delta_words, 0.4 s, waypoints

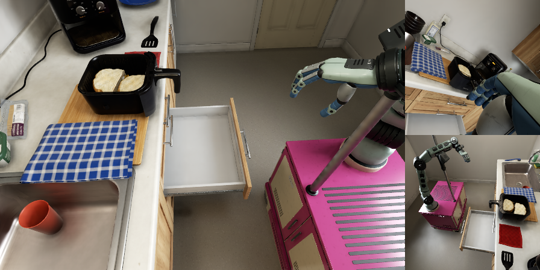R 211 314 334, -26 95 14, -79 -30 53, 55, tips 13 5 105, 18 73 106, 3 73 105, -10 74 102, -23 75 92. Camera 1543, 0 78 62, 100 1 0

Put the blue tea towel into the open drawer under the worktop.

R left 20 up 75 away 55 tipaway 2 ccw 16 open 1t500500500i500500500m500499500r500500500l500500500
